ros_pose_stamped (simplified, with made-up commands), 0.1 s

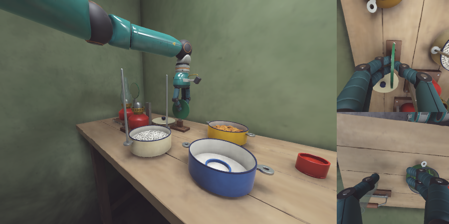R 375 -361 943, -1 0 -100, 0 100 0, 56, tips 0 -37 145, 12 36 146, -12 36 146. L 621 268 881, 0 2 -100, -99 16 0, 0, tips 0 9 145, 12 -8 146, -12 -7 146. Base. Camera 174 50 964, 83 52 -20, 54 -84 0
right_pose: {position: {x: 0.3750, y: -0.3608, z: 0.9431}, orientation: {x: 0.000, y: -1.000, z: -0.002, w: 0.007}}
right_gripper: {position: 0.0558}
right_thumb: {thumb_x: 0.0000, thumb_y: -0.0371, thumb_z: 0.1453}
right_index: {index_x: 0.0115, index_y: 0.0358, index_z: 0.1464}
right_middle: {middle_x: -0.0115, middle_y: 0.0358, middle_z: 0.1464}
left_pose: {position: {x: 0.6209, y: 0.2677, z: 0.8812}, orientation: {x: -0.649, y: 0.761, z: 0.007, w: 0.005}}
left_gripper: {position: 0.0000}
left_thumb: {thumb_x: 0.0000, thumb_y: 0.0086, thumb_z: 0.1449}
left_index: {index_x: 0.0115, index_y: -0.0077, index_z: 0.1461}
left_middle: {middle_x: -0.0115, middle_y: -0.0072, middle_z: 0.1463}
base: {forward: 0.0000, left: 0.0000, turn_left: 0.000}

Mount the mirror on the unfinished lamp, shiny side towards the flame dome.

right_pose: {position: {x: 0.3748, y: -0.3609, z: 0.9433}, orientation: {x: 0.000, y: -1.000, z: -0.002, w: 0.007}}
right_gripper: {position: 0.0562}
right_thumb: {thumb_x: 0.0000, thumb_y: -0.0375, thumb_z: 0.1455}
right_index: {index_x: 0.0115, index_y: 0.0362, index_z: 0.1465}
right_middle: {middle_x: -0.0115, middle_y: 0.0362, middle_z: 0.1464}
left_pose: {position: {x: 0.6209, y: 0.2677, z: 0.8922}, orientation: {x: -0.649, y: 0.761, z: 0.007, w: 0.005}}
left_gripper: {position: 0.0001}
left_thumb: {thumb_x: 0.0000, thumb_y: -0.0037, thumb_z: 0.1389}
left_index: {index_x: 0.0115, index_y: 0.0014, index_z: 0.1423}
left_middle: {middle_x: -0.0115, middle_y: 0.0027, middle_z: 0.1423}
